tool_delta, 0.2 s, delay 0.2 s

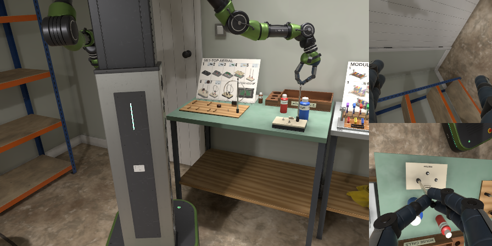R 561 381 1407, -27 96 -1, -91 -25 35, 0, tips 0 -7 145, 12 4 145, -12 11 147. L -451 286 1575, 1 50 87, 0 87 -50, 126, tips 0 75 145, 12 -74 147, -12 -74 147. Base. Camera 1367, -2 37 93, 100 6 0

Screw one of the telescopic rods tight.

R500505503489474604501t500507497i500498499m500491496 L500500500t500500500i500500500m500500500 B500500500
